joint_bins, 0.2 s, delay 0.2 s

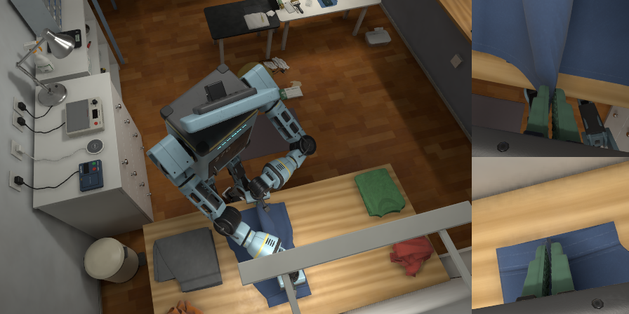R joints 67 0 -34 28 6 -65 53, 691 -215 873, 43 -26 -87, -51 -86 0, 5. L joints 67 7 -83 107 61 -101 64, 298 -37 925, 0 0 -100, -51 -86 0, 6. Torso joints 516. Base. Camera 574 -438 2414, -31 30 -90, 70 71 -1

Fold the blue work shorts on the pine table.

128 128 128 127 128 128 128 4 128 128 128 128 128 128 128 17 128 125 123 128
